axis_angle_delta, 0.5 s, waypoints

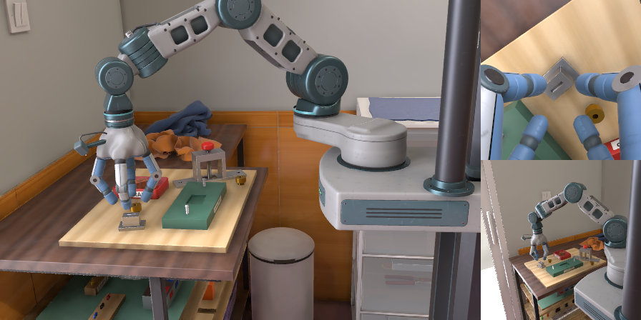R 586 113 86, 0 -1 -100, 19 -98 1, 48, tips 0 -33 157, 34 0 158, 0 34 158, -34 0 158. Base. Camera 194 1112 502, 14 -94 -31, -99 -13 -4

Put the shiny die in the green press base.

position: -0.1 0.5 -1.0; rotation: 0.39 -0.38 -0.84 1.0; gripper: 4.8; index: 0.1 0.0 0.0; middle: 0.0 0.0 -0.1; ring: -0.1 0.0 0.0
base: 0.0 0.0 0.0
